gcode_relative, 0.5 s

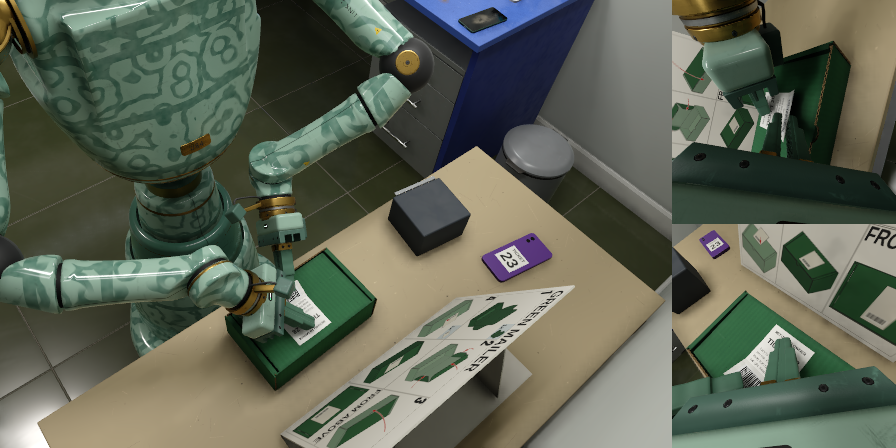R 499 -15 883, 43 56 -70, 79 -61 0, 0. L 426 -2 891, 75 -38 -54, -59 -2 -81, 9. Base. Camera 820 -301 1761, -41 42 -81, 63 77 8

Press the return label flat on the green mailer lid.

T2 G91 G1 X-26.5 Y72.5 Z39.1 A-0.3 B-0.4 C-8.6 S9.3
